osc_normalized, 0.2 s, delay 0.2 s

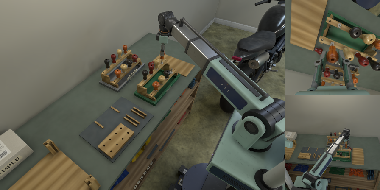R 686 -294 1065, 0 1 -100, -43 90 1, 34. Base. Camera 210 593 1732, 40 -55 -74, -81 -58 -1

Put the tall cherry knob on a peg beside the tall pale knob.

[-0.003, -0.002, -0.028, 0.000, 0.000, 0.000, 0.99, 0.000, 0.000, 0.000]
